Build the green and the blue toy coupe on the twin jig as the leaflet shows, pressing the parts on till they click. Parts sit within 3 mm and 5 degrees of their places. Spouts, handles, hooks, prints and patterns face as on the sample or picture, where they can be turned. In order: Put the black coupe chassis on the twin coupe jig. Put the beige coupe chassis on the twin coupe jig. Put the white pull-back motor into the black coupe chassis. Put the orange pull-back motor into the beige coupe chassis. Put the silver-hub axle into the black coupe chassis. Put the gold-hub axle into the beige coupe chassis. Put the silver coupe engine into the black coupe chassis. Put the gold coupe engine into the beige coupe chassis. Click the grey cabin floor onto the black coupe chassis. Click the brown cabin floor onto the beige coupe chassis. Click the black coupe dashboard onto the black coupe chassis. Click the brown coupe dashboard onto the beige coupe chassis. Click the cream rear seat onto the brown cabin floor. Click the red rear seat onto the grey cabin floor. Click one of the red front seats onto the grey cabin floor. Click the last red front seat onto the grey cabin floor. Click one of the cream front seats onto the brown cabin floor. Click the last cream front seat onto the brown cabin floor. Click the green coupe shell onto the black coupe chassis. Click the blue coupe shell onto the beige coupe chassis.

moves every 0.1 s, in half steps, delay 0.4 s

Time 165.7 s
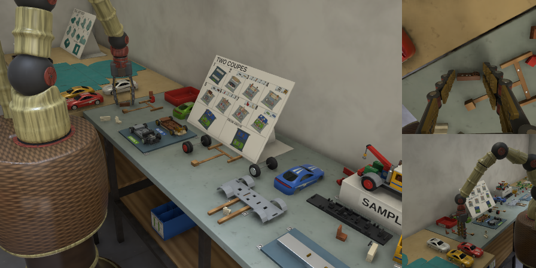C527 R418654640501600501598499520055e400506572

R500496498
hold
hold
hold
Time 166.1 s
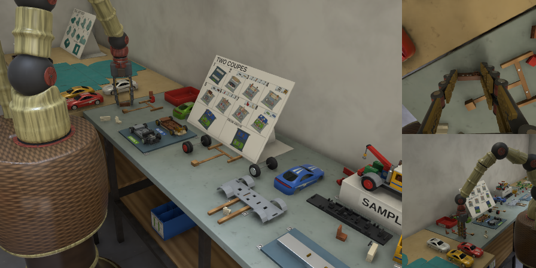C527 R418654640501600500598499520046e400506572

hold
R500488498
R500478498
R500454496
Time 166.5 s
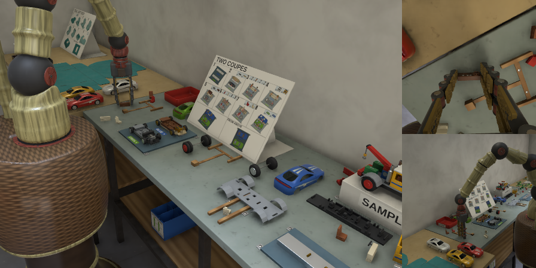C527 R418654640501600501598499520045e400506572

R505432491
R519416478500498500500
R533420459500496500500
R556440436500492500500
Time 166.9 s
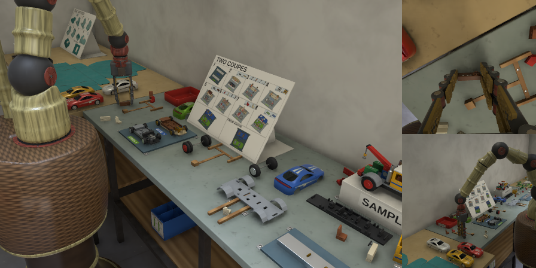C527 R418653640501600501598499520045e400505571

R574464416498490500500
R588486403498484502500
R592494398498482500500
R595498392498478500500
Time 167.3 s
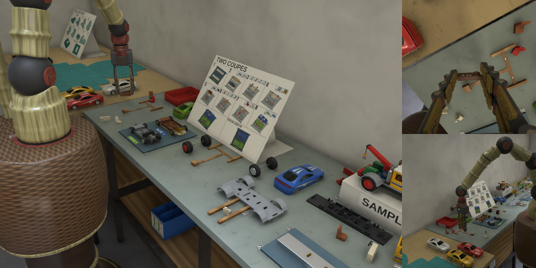C527 R420640638501600501598499521045e399497562

R595496392498476498500
R597498392498476498500
R597498392498476498500
R597498392498478500500
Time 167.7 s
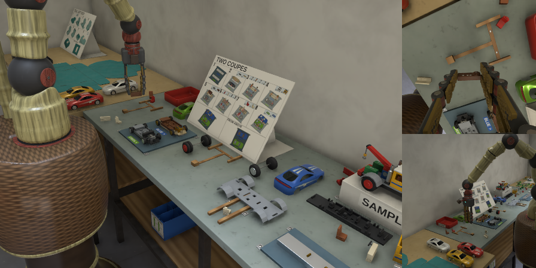C527 R437634619500600501595500531045e405491550

R595498394498480500500
R588504401496484498500
R579516410496486498500
R560532432498490498500
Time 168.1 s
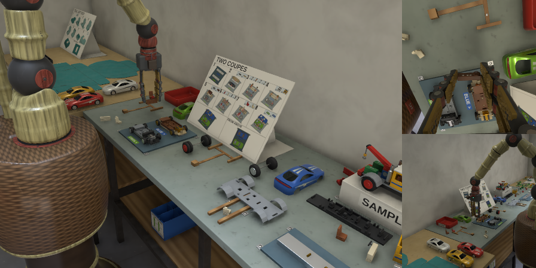C527 R457634597500600501589500546045e412489539

R541542454
R523538476498498498500
R509524489
R500508496
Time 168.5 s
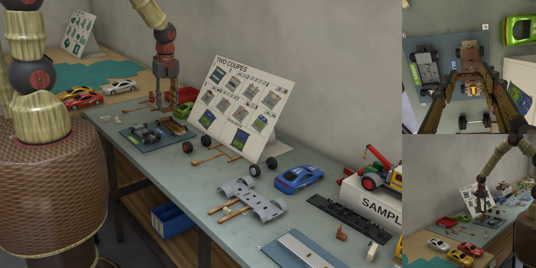C527 R474636578499600500583500556045e419489532

hold
hold
R500498498
hold
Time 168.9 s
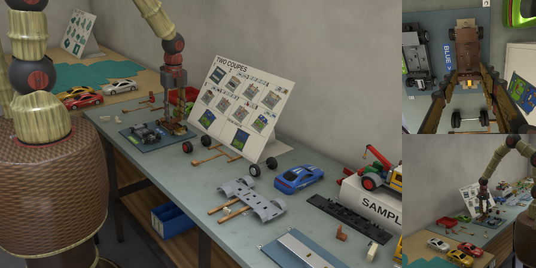C527 R480643572500600499581501558045e425493533

hold
hold
hold
R498500498
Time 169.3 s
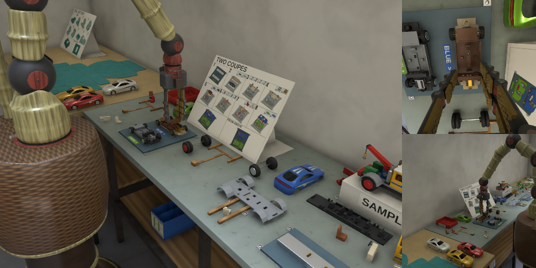C527 R480643571500600499581500558045e425493533

R498504498500498500500
R498510498
R500512498500498498500
R500512498
R498510498
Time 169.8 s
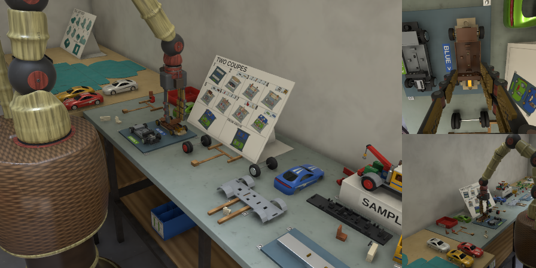C527 R480644572500600499581500558045e426493533

R498510498
R498510498
R500508498
R500506496
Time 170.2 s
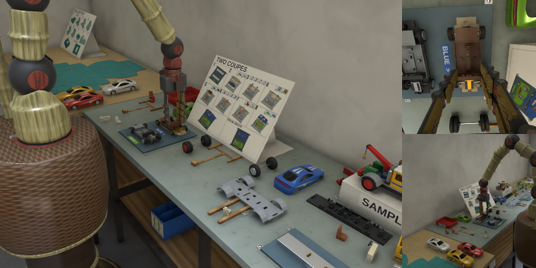C527 R480647572501600499581500559045e427494534

hold
hold
R498504496
R498508496
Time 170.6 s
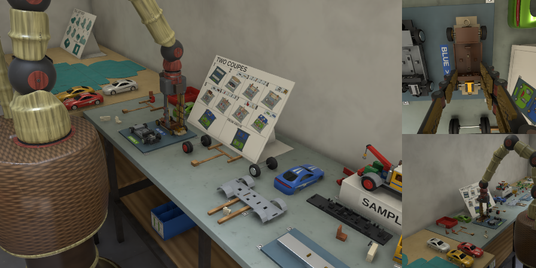C527 R480649572501600499581500559045e428495535

R498512496
R498516496
R498516496
hold
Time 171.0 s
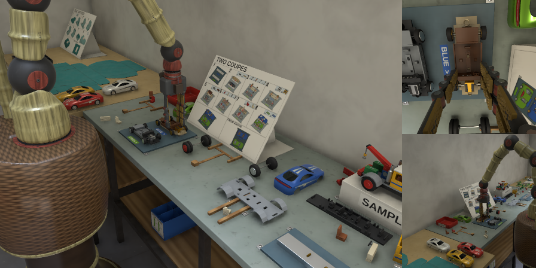C527 R480649572501600499581500559045e428496535

R498514496
R498510496
R500506496
R500500496
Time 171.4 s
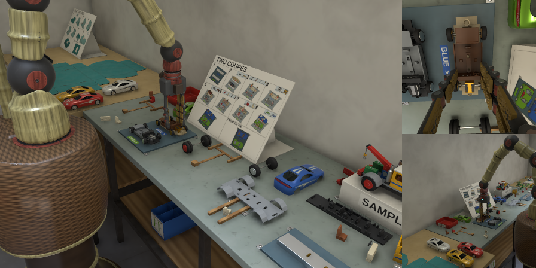C527 R480649572501600499581499559045e428496535

R500498496
R500496496
hold
hold
R500496496500500500510
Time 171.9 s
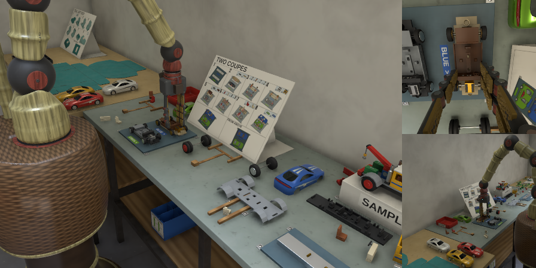C527 R480649572501600499581500559045e428496535

R500496496500500500507
hold
hold
hold
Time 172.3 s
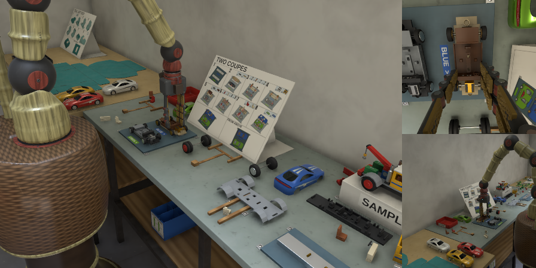C527 R480649572501600500581499559045e428496535

hold
R498494498
R498484498
R498464498500496500500
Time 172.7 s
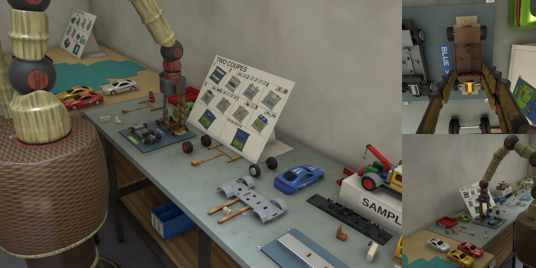C527 R480649572501600500581499559052e428495535

R498442500500490500500
R496432500500480500500
R494442501500468502500
R488462501500454502500
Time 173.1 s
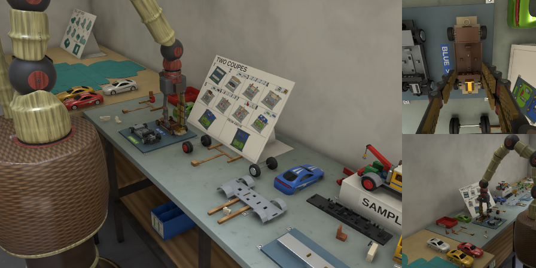C527 R480647572501600499581500559052e427495534

R484484502500444502500
R479494504498436502500
R473498505498432502500
R467496508498430502500
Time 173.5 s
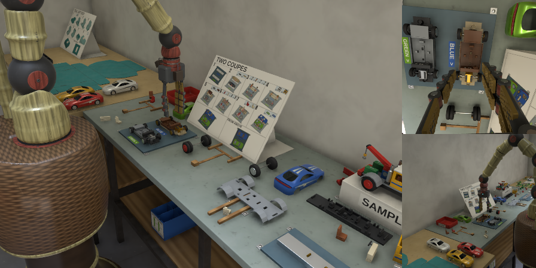C527 R479636572501600499569500572052e421489531

R461496510498428502500
R456498511498428502500
R452498513498430500500
R450498512500430500500
